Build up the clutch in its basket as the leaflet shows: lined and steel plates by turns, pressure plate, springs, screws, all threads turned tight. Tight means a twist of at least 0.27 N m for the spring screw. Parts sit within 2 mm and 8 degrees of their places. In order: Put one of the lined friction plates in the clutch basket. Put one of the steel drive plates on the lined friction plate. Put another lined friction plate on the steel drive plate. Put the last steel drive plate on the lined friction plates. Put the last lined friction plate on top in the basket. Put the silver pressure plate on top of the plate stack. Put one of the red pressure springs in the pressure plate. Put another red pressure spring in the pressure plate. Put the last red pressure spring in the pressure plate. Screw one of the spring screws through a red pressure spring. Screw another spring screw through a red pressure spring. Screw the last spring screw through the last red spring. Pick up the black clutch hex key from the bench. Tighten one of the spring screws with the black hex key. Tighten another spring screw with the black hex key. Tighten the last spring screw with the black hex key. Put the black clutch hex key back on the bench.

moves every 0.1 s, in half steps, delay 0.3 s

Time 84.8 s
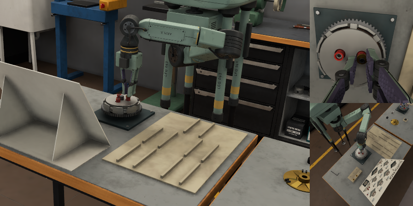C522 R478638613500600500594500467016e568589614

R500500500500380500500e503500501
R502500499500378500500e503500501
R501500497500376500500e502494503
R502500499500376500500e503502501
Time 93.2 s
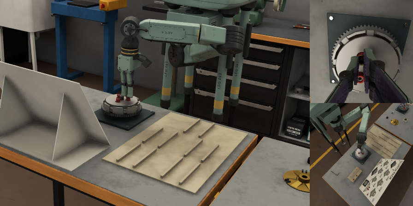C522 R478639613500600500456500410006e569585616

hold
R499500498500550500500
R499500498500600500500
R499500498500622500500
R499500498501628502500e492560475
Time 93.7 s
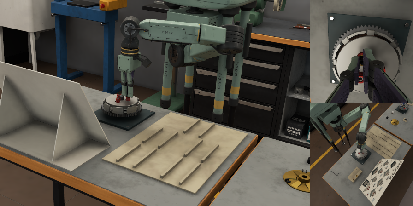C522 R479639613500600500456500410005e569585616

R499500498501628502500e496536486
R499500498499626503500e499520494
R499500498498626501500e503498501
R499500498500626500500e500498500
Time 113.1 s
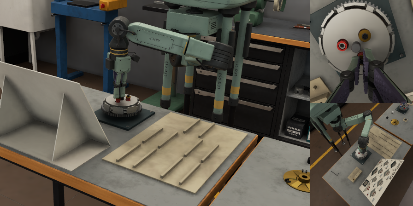C522 R469639608500600500556500417006e557598607

R499498498500490500500
R499494498500450500500
R500488500500406500500
R500490500500384500500e510448520
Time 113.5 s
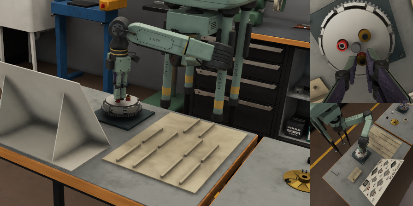C522 R469639608500600500556500417016e557599607

R500496500500378500500
R501500497500378500500e507466515
R501500497500376500500e502484508
R501500497500374500500e502496503
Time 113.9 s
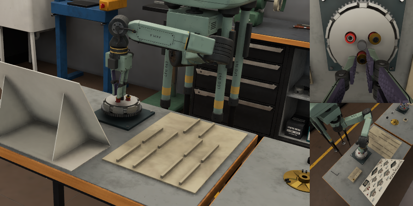C522 R469637608500600500591500458016e558592609

R500500500500376500500e501498502
R500500500500376500500e501506497
R502500499500378500500e503498501
R502500499500376500500e502502499
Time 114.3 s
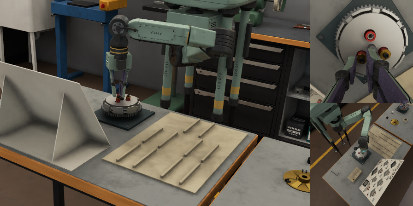C522 R469638608500600500590500543016e559587612

R502500499500378500500e502494503
R500500500500380500500e501508497
R500500500500378500500
R501500502500376500500e500500500
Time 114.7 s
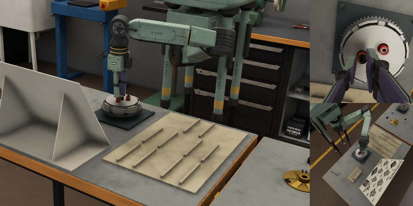C522 R469637608500600500514500599016e559587612

R503500501499376498500e500500500
R501500502500376500500e501508497
R500500500500378500500e499504498
R500500500500378500500e500500500
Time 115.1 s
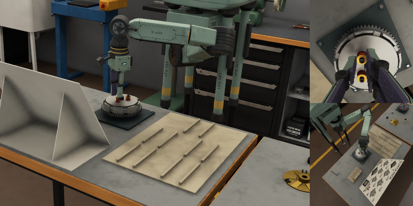C522 R469637608500600500442500582016e559586612

R500500500500378500500e500498500
R501502502500376500500e499494503
R499504503500378500500e499504498
R498508501500378500500e498498501
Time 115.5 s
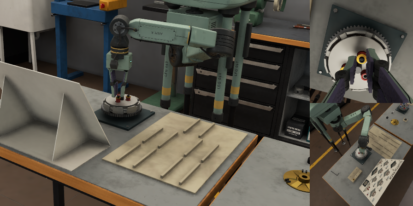C522 R469637608500600500400500509016e559587612

R498508501500386500484e501482509
R500506500500426500500
R500502500500468500500
R500500500
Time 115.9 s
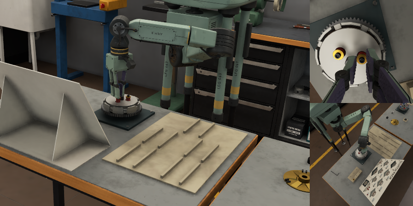C522 R469639608500600500437500422016e559586612

hold
hold
hold
hold
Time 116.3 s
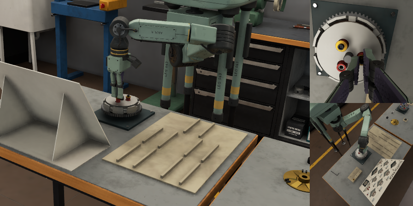C522 R469639608500600500457500410006e559584613

R500500500500550500500
R500500500500600500500
R500500500500626500500
R499500498500628500500
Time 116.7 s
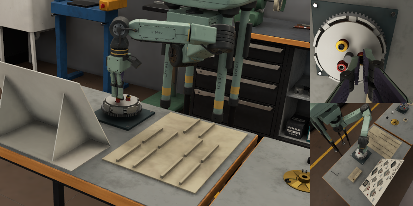C522 R469639608500600500455500411005e559584613

R499500498500626500500e492552479
R499500498501626502500e498528489
R499500498501628502500e499516494
R499500498500626500500e499504498
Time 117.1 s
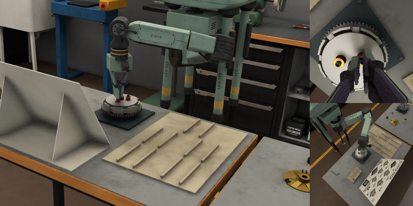C522 R470639608501600500401501486005e558595609

R499500498500626500500e496506498
R497500499500626500500e501494502
R497500499500628500500e500498500
R497500499500626500500e498496501
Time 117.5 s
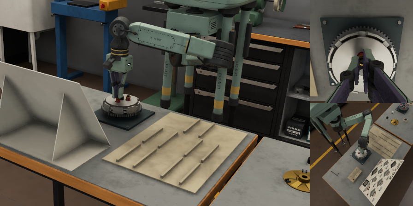C522 R470639608500600500420500560005e558597608

R498500501500628500500e500500500
R498500501500626500500e501494502
R498500501500628500500e500500500
R498500501500628500500e496506498
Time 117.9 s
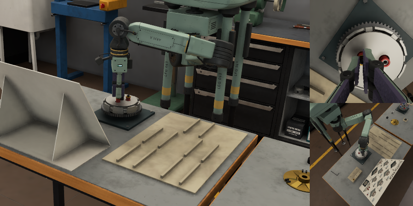C522 R469639608500600500497500600005e558596608

R498500501500626500500e500500500
R498500501500624500500e500500500
R498500501500626500500e501496502
R499500503500624500500e499504498
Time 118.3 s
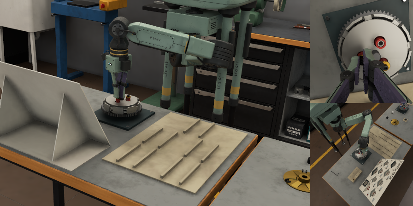C522 R469639608500600500576500564005e558597608

R501500502500628500500e501496502
R501500502500624500500
R500500500500602500500e500500500
R500500500500578500500e502488503
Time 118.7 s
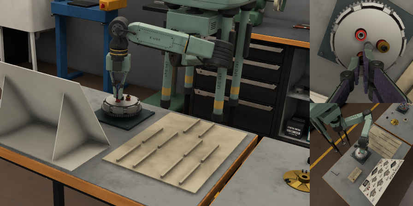C522 R469639608500600500596500470005e557596608

R500500500500554500500
R500500500500534500510
R500500500500518500500
hold
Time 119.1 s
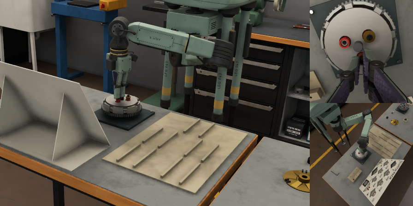C522 R469639608500600500565500424005e557596608

hold
R500500500500490500500
R500496500500450500500
R502490499500408500500
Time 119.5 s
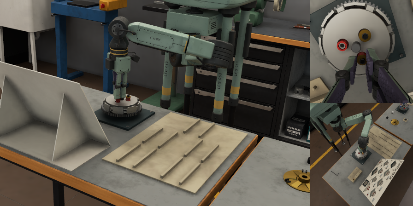C522 R469639608500600500556500417016e557597608

R501490497500384500500e508448521
R499496498500376500500
R499500498500378500500e503478510
R500500500500378500500e501498502
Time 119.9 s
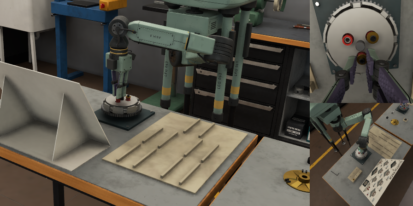C522 R469638608500600500586500449016e558593609

R501500497498378501500e502506499
R502500499498376501500e502506499
R500500500500378500500e503500501
R500500500500376500500e500500500
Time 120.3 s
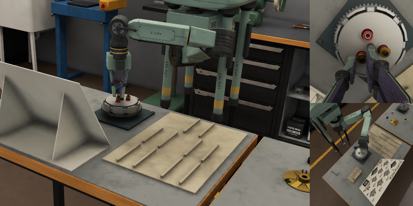C522 R469638608500600500595500533016e559587611

R502500499500376500500e501496502
R502500499500378500500e502508496
R502500499500376500500
R500500500500376500500e500500500
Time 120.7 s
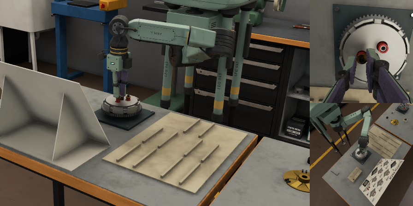C522 R469638608500600500526500597016e559587612

R501498502500378500500e503500501
R501500502500376500500e502510496
R500500500500376500500e502494503
R500500500500376500500e500500500
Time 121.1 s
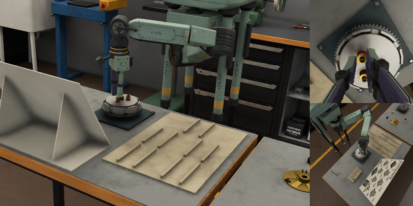C522 R469638608500600500443500582016e559587612

R500500500500378500500e500500500
R501502502500378500500e500502500
R501502502500378500500e501506497
R498504501500378500500e500500500
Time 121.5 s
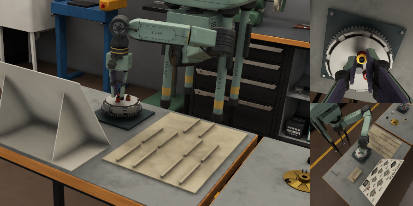C522 R469638608500600500400500508016e559587612

R498506501500376500500e500484507
R498508501500384500484e499494503
R500504500500426500500e501506497
R500502500500468500500
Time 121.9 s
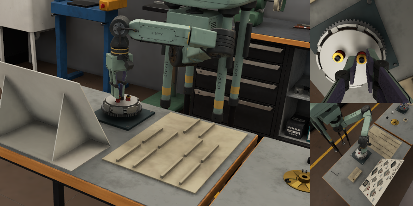C522 R469639608500600500430500429016e559586612

hold
hold
hold
hold
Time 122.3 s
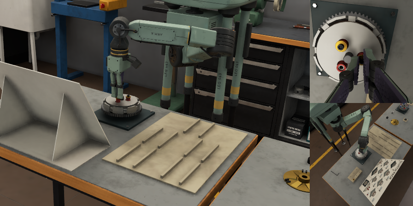C522 R469639608500600500457500410006e559587612

hold
R499500498500550500500
R500500500500600500500
R499500498500624500500e494552478
R499500498500626500500
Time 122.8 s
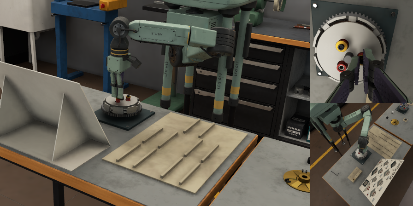C522 R469639608500600500457500410005e559587612

R499500498500628500500e497524490
R499500498501626502500e498510497
R499500498500626500500e501496502
R499500498500628500500e499504498
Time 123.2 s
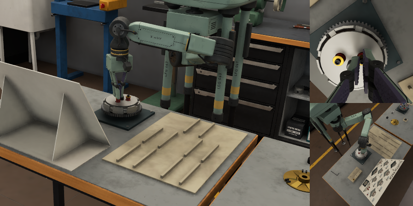C522 R470639608500600500406500466005e558595608

R499500498500626500500e501496502
R497500499500628500500e499504498
R497500499500624500500e497502499
R497500499500624500500e499502498
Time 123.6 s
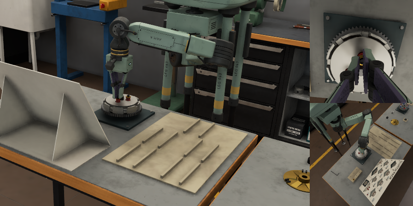C522 R470639608500600500414500551005e558596608

R498500501500628500500e500498500
R498500501500626500500e500498500
R498500501500626500500e498498501
R498500501500626500500e498498501
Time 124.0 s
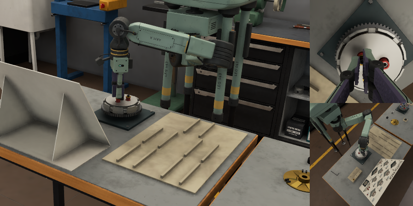C522 R469639608500600500497500600005e558597608

R498500501500624500500e496506498
R498500501500626500500e500498500
R498500501500626500500e499504498
R501500502500626500500e501496502
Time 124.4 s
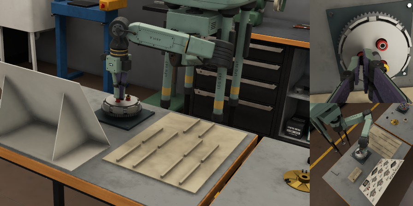C522 R469639608500600500569500573005e558596608

R501500502500626500500e497502499
R501500502500622500500e502492503
R500500500500606500500
R500500500500578500500
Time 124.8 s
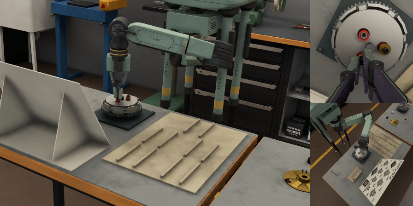C522 R469639608500600500600500493005e557597608

R500500500500554500500
R500500500500534500510
R500500500500518500500
hold
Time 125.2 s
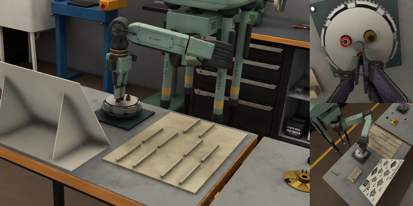C522 R469639608500600500569500427005e557598607

hold
R500498500500492500500
R500494500500452500500e505474509
R500490500500406500500
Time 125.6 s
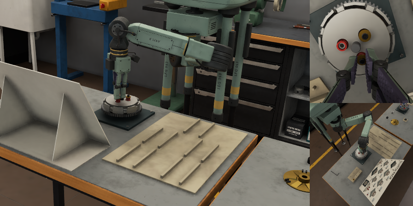C522 R469639608500600500556500417016e557600607

R499490498500382500500
R501496497500376500500
R501500497500376500500
R502500499500376500500e503478510
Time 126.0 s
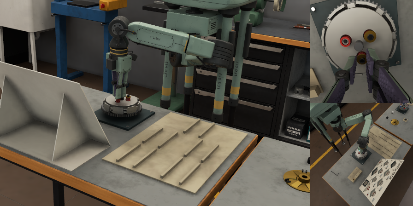C522 R469638608500600500579500439016e558595608

R500498500500378500500e503488505
R499500498500376500500e502502499
R501500497500374500500e502502499
R500500500500376500500e502504499
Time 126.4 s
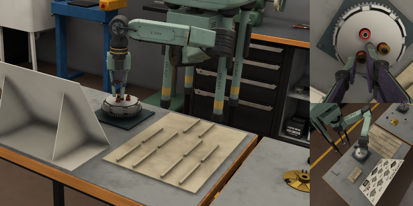C522 R469638608500600500595500532016e559587612

R502500499500378500500e502506499
R501500502500376500500e501498502
R502500499500376500500e500500500
R503500501500376500500e502494503
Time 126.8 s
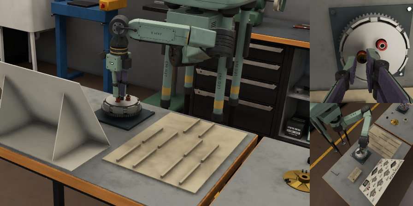C522 R469638608500600500536500593016e559588611

R500502500500374500500e501506497
R500500500500374500500e499494503
R500500500500376500500e499502498
R501500502499380498500e500500500
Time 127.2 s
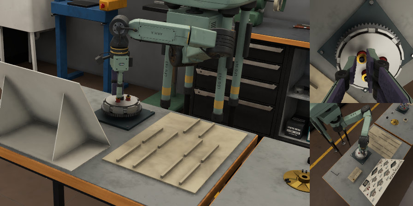C522 R469638608500600501462499593016e559587612

R501500502500380500500e499504498
R501500502500376500500e499504498
R500502500500374500500e500500500
R498504501500376500500e500500500
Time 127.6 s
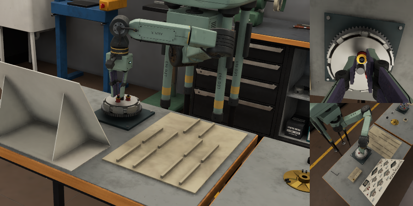C522 R469638608500600500405500530016e559587612

R498506501500378500500e499496503
R499508503500384500484
R501506502500426500500
R500502500500470500500
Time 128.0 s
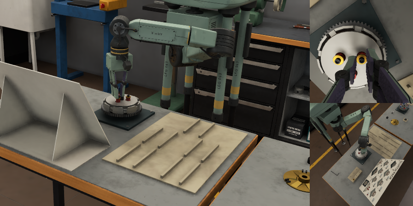C522 R469638608500600500422500437016e559587612

R500500500
hold
hold
hold
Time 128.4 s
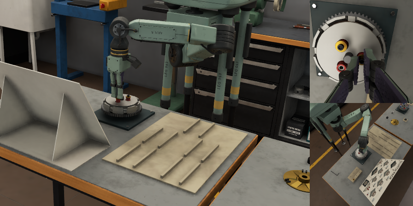C522 R469639608500600500457500410006e560584613

hold
R500500500500548500500e499526487
R500500500500596500500
R500500500500618500500
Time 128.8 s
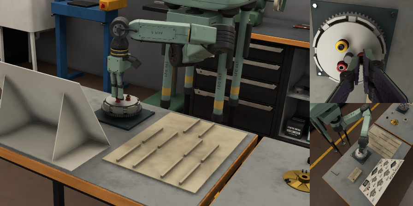C522 R470639608500600500457500410005e560584613

R499500498500620500500
R499500498500620500500
R499500498501620502500e498522492
R499500498501620502500
